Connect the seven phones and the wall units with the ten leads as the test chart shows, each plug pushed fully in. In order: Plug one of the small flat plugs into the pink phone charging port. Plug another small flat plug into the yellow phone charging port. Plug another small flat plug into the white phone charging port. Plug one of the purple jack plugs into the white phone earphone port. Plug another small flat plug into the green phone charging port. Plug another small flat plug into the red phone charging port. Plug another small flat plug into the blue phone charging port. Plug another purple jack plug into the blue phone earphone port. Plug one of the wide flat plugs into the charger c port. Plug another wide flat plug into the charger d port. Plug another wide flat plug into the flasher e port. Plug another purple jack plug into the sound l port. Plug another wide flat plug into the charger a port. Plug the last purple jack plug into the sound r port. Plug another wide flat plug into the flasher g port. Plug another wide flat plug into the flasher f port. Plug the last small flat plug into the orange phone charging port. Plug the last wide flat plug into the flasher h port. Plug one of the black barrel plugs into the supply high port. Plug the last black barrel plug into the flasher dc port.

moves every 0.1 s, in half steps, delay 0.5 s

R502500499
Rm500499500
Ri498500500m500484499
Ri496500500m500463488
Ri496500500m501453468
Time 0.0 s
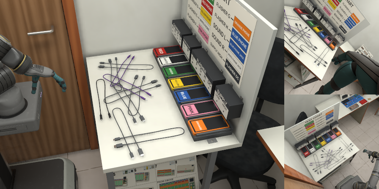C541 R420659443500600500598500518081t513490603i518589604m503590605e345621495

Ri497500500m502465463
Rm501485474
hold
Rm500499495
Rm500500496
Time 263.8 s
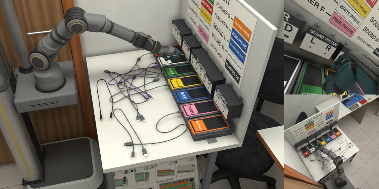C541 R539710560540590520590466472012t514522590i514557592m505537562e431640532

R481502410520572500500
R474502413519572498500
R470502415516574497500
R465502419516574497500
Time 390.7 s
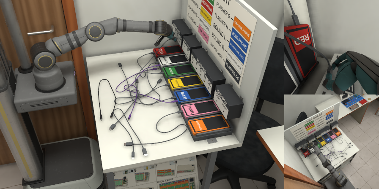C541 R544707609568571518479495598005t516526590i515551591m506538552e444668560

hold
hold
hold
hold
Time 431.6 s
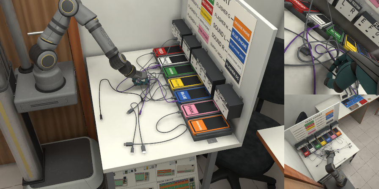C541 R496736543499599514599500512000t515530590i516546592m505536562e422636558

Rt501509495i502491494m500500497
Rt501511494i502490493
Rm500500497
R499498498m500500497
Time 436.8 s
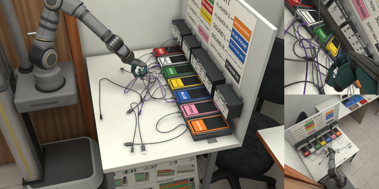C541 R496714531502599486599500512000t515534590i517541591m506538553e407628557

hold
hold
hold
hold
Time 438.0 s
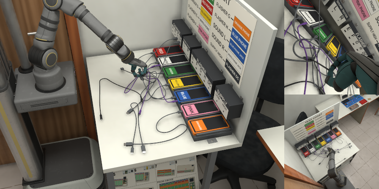C541 R496714531502599486599500512000t515534590i517541591m506538553e407628557

hold
hold
hold
hold
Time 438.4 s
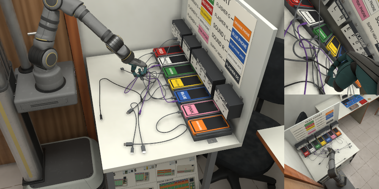C541 R496714531502599486599500512000t515534590i517541591m506538553e407628557

hold
R503500501510500502500
R505500502519500503500
R509500505530498504500
R509500507537496506500
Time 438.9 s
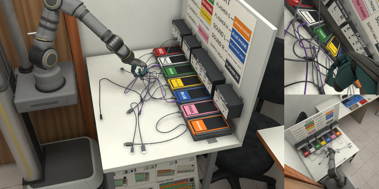C541 R496714531502599486599500512000t515534590i517541591m506538553e407628557

R510498509542496506500
R510494509544496505500
R508490509544496505500
R506488508544498505500
R506484508544498505500
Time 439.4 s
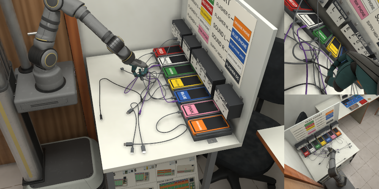C541 R497715532501600495599500512000t515534590i517541591m506538553e409628555

R504482509544500507500
R504478509544500507500
R502476510543500508500
R501478508535500507500
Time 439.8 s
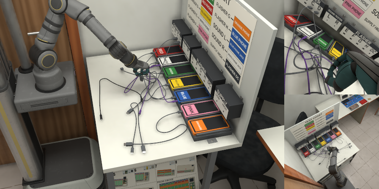C541 R498714535497598520599500514000t515534590i517541591m506538553e415630552

R501482506528500503500
R500490504516500502500
R501494502509500501500
hold
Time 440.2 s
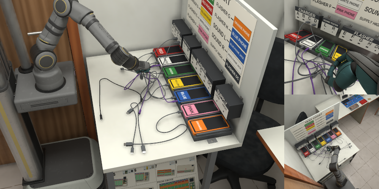C541 R499711537493589545599500515000t515534590i517541591m506538553e420632548

hold
hold
hold
R500500500
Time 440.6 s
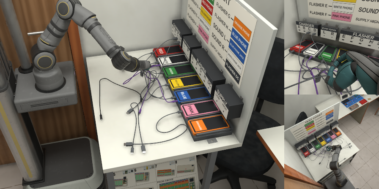C541 R499707539491580560599500515000t515534590i517541591m506538553e423633546

R501502502
hold
hold
hold
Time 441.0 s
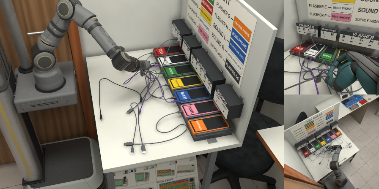C541 R499707539491579561599500515000t515534590i517541591m506538553e423634545

hold
hold
hold
hold
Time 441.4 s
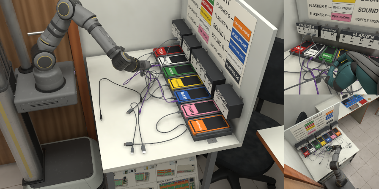C541 R499707539491579561599500515000t515534590i517541591m506538553e423634546

hold
hold
hold
hold
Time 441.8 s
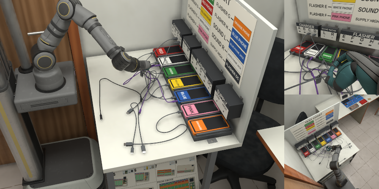C541 R499707540491579561599500515000t515534590i517541591m506538553e423634546

hold
hold
hold
hold
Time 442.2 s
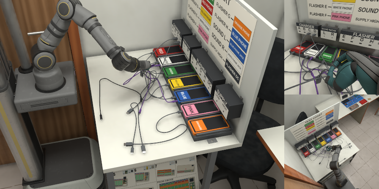C541 R499707540491579561599500515000t515534590i517541591m506538553e423634546

hold
R504490498
R507482497503500501500
R512470493505500502500
R516464491507500501500
R518460490507500501500
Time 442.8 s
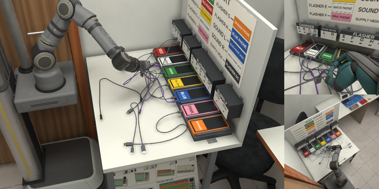C541 R499707540491579561599500515000t515534590i517541591m506538553e423634546

R518460492507500501500
R515466494507500501500
R513474494
R507484497
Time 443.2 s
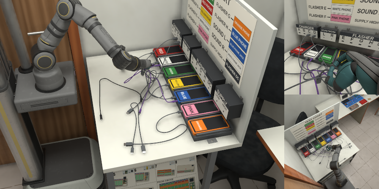C541 R500705539491578562599500515000t515534590i517541591m506538553e423634545

R504492498502500499500
hold
hold
hold
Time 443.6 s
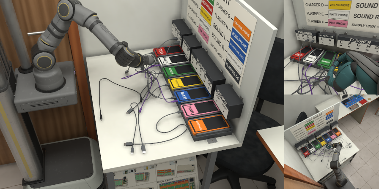C541 R503698538490575565599500515000t515534590i517541591m506538553e424634544

hold
hold
hold
hold
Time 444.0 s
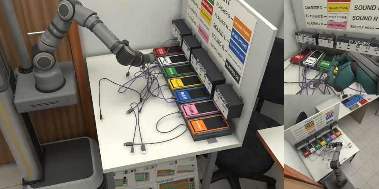C541 R504696538490574566599500515000t515534590i517541591m506538553e424634543

hold
hold
hold
hold
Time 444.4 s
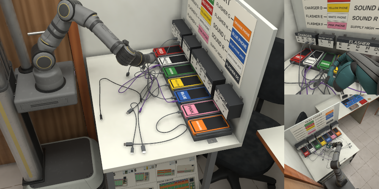C541 R504696538490574566599500515000t515534590i517541591m506538553e424634543

hold
hold
hold
hold
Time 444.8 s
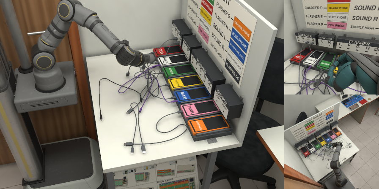C541 R504696538490574566599500515000t515534590i517541591m506538553e424634543

hold
hold
hold
hold
R497502497491502499500
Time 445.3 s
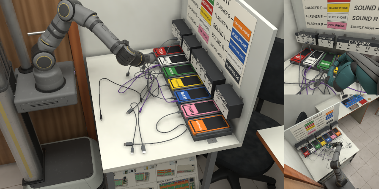C541 R504696538490574566599500515000t515534590i517541591m506538553e424634543

R494504496482504499500
R489506496470506500500
R488506497463508501500
R487506495459510500500
R487506495458510498500e452478525
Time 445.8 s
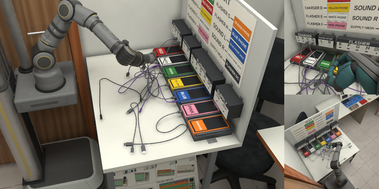C541 R504696538490574566599500515000t515534590i517541591m506538553e424634544

R487508495456510499500
R487508495456510499500
R487508495456510499500
R487508495456510499500
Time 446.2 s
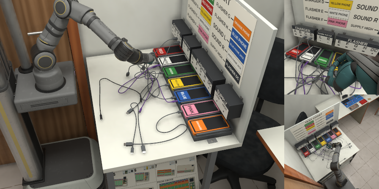C541 R502698537492583555599502512000t515534590i517541591m506538553e420631546

R487508495456510499500
R487510495456510499500
R487510495458510498500
R487508495458510498500e482526586
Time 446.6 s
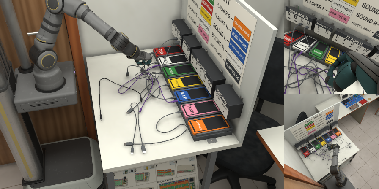C541 R500699535495595532600504505000t515534590i517541591m506538553e411627550

R487508495456510499500e489544605
R488506497457510501500e489558611
R490506498463510501500e491556591
R492504497473508498500e492546567
